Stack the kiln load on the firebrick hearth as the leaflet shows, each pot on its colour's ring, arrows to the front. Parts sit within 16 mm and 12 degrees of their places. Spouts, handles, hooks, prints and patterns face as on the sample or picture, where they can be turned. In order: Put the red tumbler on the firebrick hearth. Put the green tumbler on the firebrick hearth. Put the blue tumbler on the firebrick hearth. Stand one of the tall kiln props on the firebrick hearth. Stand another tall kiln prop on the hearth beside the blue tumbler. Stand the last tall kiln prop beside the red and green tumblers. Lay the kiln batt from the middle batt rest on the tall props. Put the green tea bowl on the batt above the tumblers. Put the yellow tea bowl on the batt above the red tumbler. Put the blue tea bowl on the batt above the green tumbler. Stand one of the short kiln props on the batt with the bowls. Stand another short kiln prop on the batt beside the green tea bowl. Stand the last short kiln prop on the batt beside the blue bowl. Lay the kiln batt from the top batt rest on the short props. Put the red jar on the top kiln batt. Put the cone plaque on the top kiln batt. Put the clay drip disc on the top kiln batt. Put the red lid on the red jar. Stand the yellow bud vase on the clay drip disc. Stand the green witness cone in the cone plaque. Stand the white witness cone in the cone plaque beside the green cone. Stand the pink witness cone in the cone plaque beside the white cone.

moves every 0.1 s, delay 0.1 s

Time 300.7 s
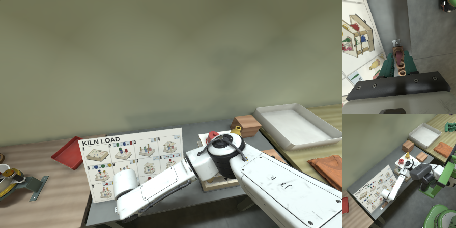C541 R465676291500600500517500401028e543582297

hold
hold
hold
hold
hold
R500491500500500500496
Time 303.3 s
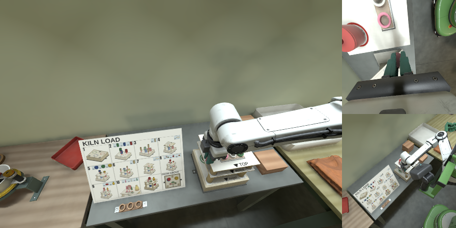C541 R546623318500600500517500402012e623533286

R537492513
R527496509
R517498505
R507499502
R502500501
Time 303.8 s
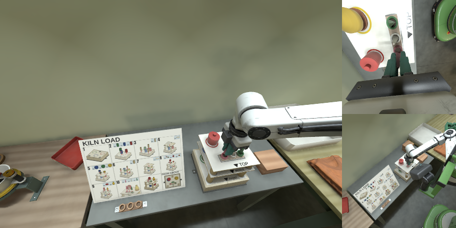C541 R562620323500600500518500402012e629530279

hold
hold
R499503500
R499506501
R499509501
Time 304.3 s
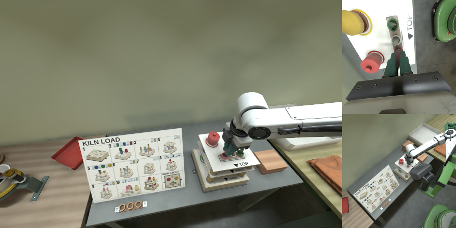C541 R562621324500600500517500402012e629531280

R500509500
R500509499
R500509499e500503501
R500507500
R500505501500500500513
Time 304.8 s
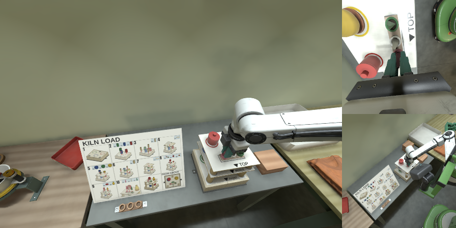C541 R562626324500600500517500402012e628533280

hold
hold
hold
hold
hold
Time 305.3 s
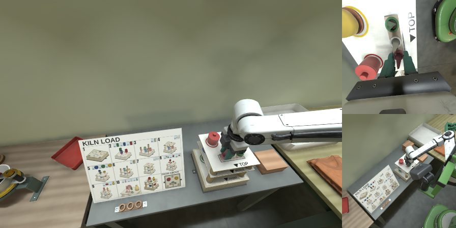C541 R561626324500600500517500402025e628534281

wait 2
R500491499
R500481499
R500466500
R500454498500500500540
R503453487500500500540e506464486
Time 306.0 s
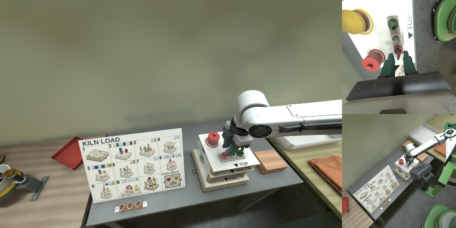C541 R561613324500600500517500402025e629525278

R505460475500500500540
R505471467500500500540
R505481466499500500540
R504489473499500500540
R503493483500500500540
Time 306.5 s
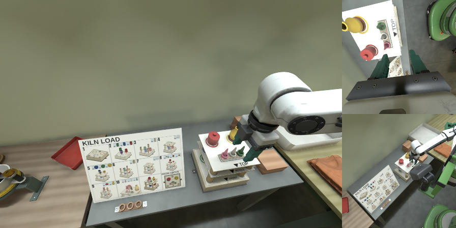C541 R564598309500600500518500402064e635513267

R502496492
hold
R500500500
hold
hold
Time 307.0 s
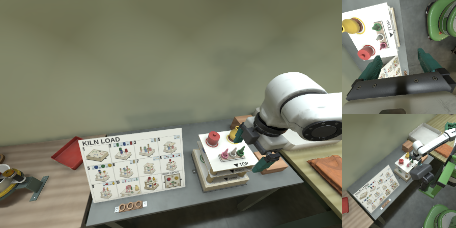C541 R564597307500600500518500402094e636512265

hold
hold
hold
hold
hold
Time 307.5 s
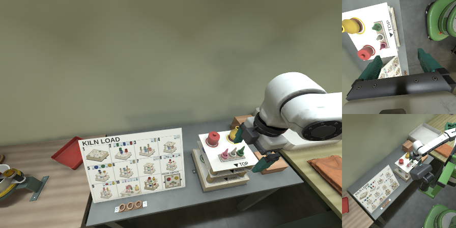C541 R564597307500600500518500402094e636512265

hold
hold
hold
hold
hold
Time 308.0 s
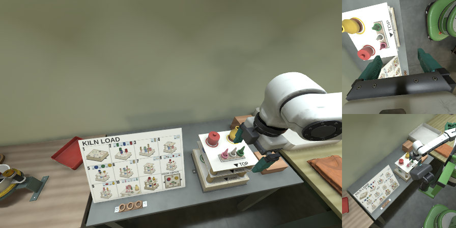C541 R564597307500600500518500402094e636513265

done
